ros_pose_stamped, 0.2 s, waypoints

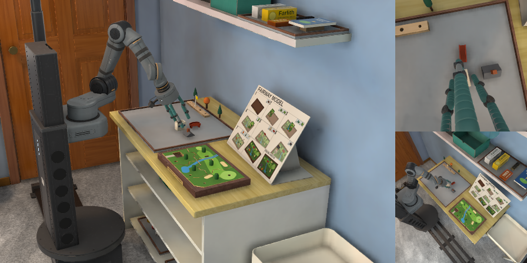R 501 -136 50, 45 1 -89, 45 -86 23, 58. Base. Camera -504 -2200 975, 43 81 -39, 88 -47 0
pose: {position: {x: 0.5009, y: -0.1359, z: 0.0498}, orientation: {x: 0.938, y: 0.256, z: 0.226, w: 0.059}}
gripper: {position: 0.0579}
base: {forward: 0.0000, left: 0.0000, turn_left: 0.000}

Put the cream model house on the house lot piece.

pose: {position: {x: 0.5009, y: -0.1360, z: 0.0500}, orientation: {x: 0.938, y: 0.256, z: 0.226, w: 0.059}}
gripper: {position: 0.0359}
base: {forward: 0.0000, left: -0.0003, turn_left: 0.000}
